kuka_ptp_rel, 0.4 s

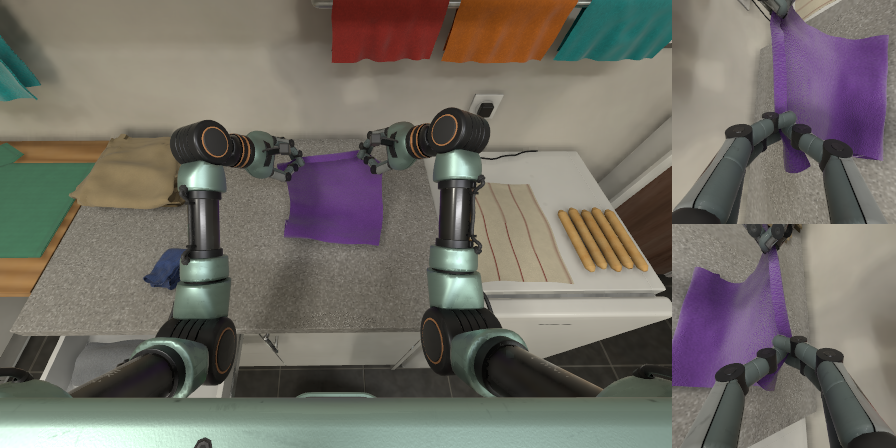R joints 25 -9 101 24 -89 -3, 627 -67 358, 52 54 -66, 79 0 62, 0, tips 0 -5 145, 12 -4 144, -12 7 147. L joints 22 -5 103 28 -87 -3, 620 90 344, 53 -53 -66, -78 0 -62, 0, tips 0 5 145, 12 5 143, -12 -8 146. Torso joints 840. Base. Head 0 56. Camera 125 0 829, 55 0 -83, 0 -100 0

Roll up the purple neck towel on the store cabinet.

R: PTP_REL {A1 0.22, A2 0.02, A3 -0.84, A4 -0.20, A5 0.46, A6 -0.13}
R: GRIP(0.6)
L: PTP_REL {A1 0.29, A2 -0.21, A3 -0.83, A4 -0.57, A5 0.22, A6 -0.47}
